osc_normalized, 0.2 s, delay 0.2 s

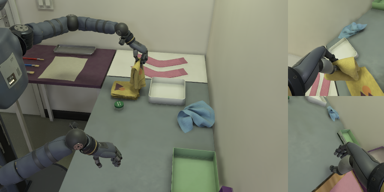R 578 -247 149, -1 0 -100, 82 57 -1, 40, tips 15 19 125, 21 74 125, 4 74 125, -13 75 122, -28 77 109. L 631 427 217, 0 -1 -100, -100 1 0, 1, tips 10 -36 125, 22 -49 125, 5 -54 127, -13 -47 122, -27 -48 110. Base. Camera 802 -962 1042, -8 79 -60, 99 11 1

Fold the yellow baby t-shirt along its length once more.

[0.000, 0.000, 0.000, 0.000, 0.000, 0.000, 0.16, 0.000, 0.000, 0.000, 0.000, 0.000, 0.000, 0.000, 0.000, 0.000, 0.000, 0.000, 0.000, 0.000, 0.000, 0.000, 0.002, 0.000, 0.004, 0.000, 0.000, 0.000, 1.00, 0.000, 0.000, 0.000, 0.000, 0.000, 0.000, 0.000, 0.000, 0.000, 0.000, 0.000, 0.000, 0.000, 0.000, 0.000, 0.000, 0.000, 0.000]
